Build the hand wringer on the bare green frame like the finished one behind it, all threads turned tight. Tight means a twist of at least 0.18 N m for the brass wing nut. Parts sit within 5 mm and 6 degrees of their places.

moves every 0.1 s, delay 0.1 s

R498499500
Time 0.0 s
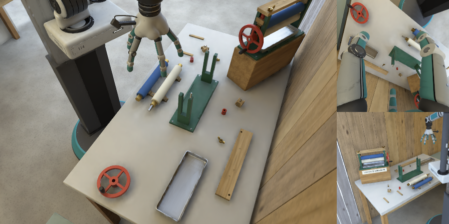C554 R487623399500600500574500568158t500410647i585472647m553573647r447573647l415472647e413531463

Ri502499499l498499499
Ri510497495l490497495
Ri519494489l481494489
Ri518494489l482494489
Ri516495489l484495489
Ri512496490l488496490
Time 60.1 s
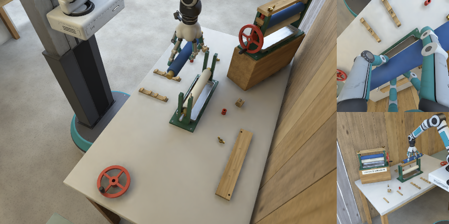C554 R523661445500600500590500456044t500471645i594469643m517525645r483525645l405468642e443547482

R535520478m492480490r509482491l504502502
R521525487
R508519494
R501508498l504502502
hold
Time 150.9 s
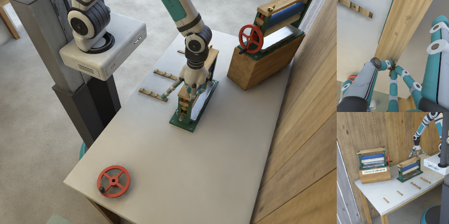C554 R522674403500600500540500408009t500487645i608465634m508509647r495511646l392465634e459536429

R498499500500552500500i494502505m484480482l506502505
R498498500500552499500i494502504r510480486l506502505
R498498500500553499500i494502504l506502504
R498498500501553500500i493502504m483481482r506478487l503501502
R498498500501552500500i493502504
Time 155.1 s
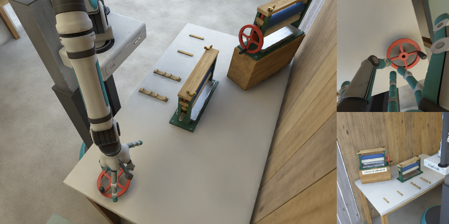C554 R456704336500600500404500529022t500481646i612464629m512515647r489516646l387463629e443552385

R500499501
R500499502
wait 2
R500499501
hold
Rt500498501i500500501m501502501r498501501l501500501
Rt500484505i494502505m509513505r490513505l506502505
Rt500462507i485505512m524533507r476533507l515505512
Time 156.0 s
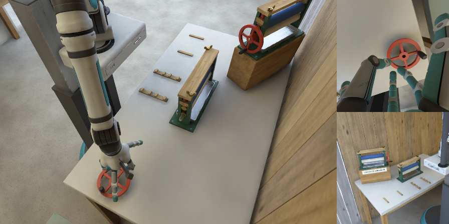C554 R456704337500600500404500529024t500480647i613463629m512516647r488516647l388463629e443552385

Rt500446503i477507515m535549501r465548501l523508515
Rt500446496i478507513m533546495r467546495l522507513
Rt500463493l515505508
Rt500481495r489515495
hold
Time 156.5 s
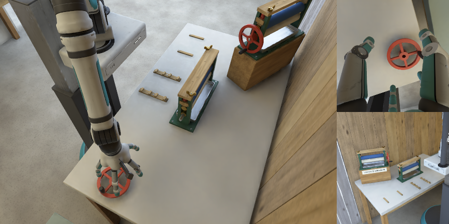C554 R456704337500600500404500529155t500414648i587472646m550569648r450569648l413472646e443552385

hold
hold
R494508498t500506500i496501500m498497500r502497500l504501500
R489517495t500505500i495502500m497496500r503496500l505502500
R485524493i495502500m497496500
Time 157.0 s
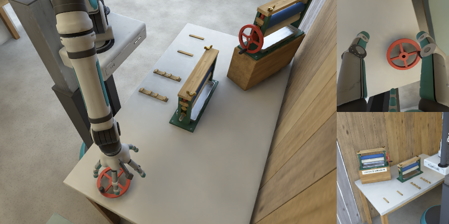C554 R454706336500600500404500529158t500413647i584473647m551570647r449571647l416473647e442555382

R483527491500500500500t500502500i495501500m497496500r502497500l504501500
R483530493t500502500i495501500m497496500r502497500l504501500
R486529494t500504500i495501500r502497500l504501500
R492525497i496502500m498497500r502497500l504501500
R497519499t500503500i497501500m498497500r502497500l504501500
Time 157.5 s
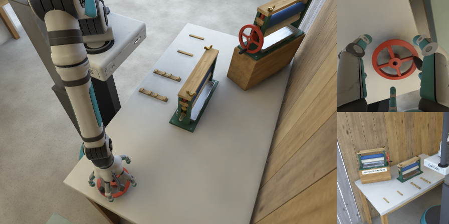C554 R447721332500600500404500529146t500418647i575475647m547564647r452566647l423475647e440566371

R499510501t500502500i498501500r502497500
Rt500503500m499499500l502501500
Rt500503500
Rt500505500i491503501m494492501r505493501l508503501
Rt500499500i499500500m500499500r500500499l500500499
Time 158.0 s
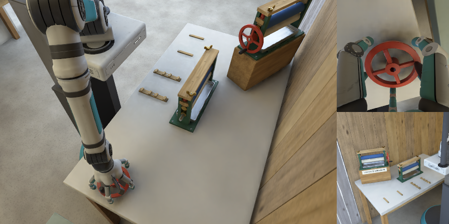C554 R446725332500600500404500529138t500423647i573476647m545562647r455562647l427476647e440568370

Rt500502499i497501499m498498499r501498499l502501499
Rt500503499i497501499m499498499r501498499l502501499
Rr502497500l504501500
Rt500504500i495502500m497496500r503496500l505502500
Rt500504500i499500500m500499500r503496500l501500500
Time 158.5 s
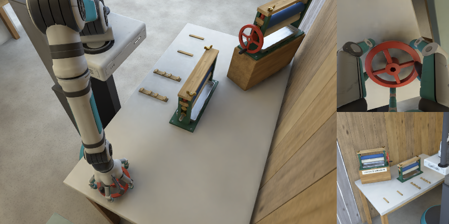C554 R446725332500600500404500529127t500428646i567478646m541557646r458558647l432478646e440568370

R500499501r503496500
Rt500503500r501500500
Rt500505501i488504501m493491501r506491501l511504501
Rt500517500i471510499m482476499r516477499l528509499
Rt500529498i457514493m473463493r526464493l543514494
Rt500531496i455515491m473462491r527462491l546515492
hold
Ri456516491
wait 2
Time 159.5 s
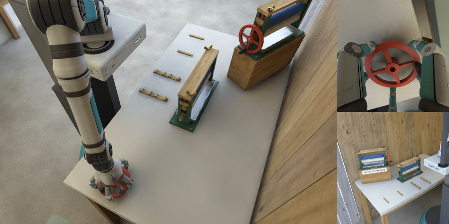C554 R447725332500600500404500529119t500432647i565478647m539555647r460554647l434478647e440568370

R501489502
R504479505502500499500
R514475513510500496500
R525476522519500491500
R534478528524501488500
